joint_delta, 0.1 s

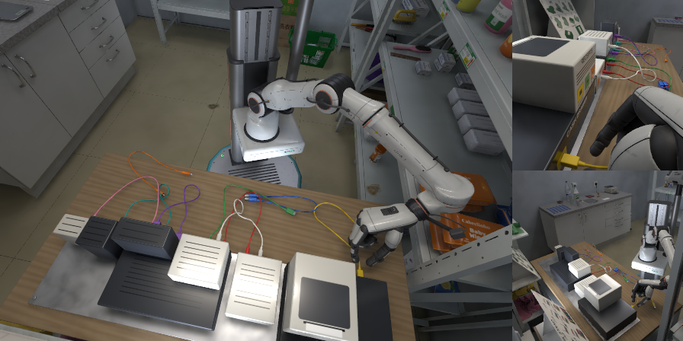R joints -28 47 56 -86 119 118, 747 130 62, 46 -27 -85, -46 -89 4, 8, tips 21 46 176, 23 87 178, 8 62 104, -14 57 93, -31 55 84. Torso joints 343. Base. Camera 866 -269 810, -54 18 -82, 23 97 5

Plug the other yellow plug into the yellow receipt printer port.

R482435592515446502495t501505499i501494499m500500499r500500499l501500499 B500500500
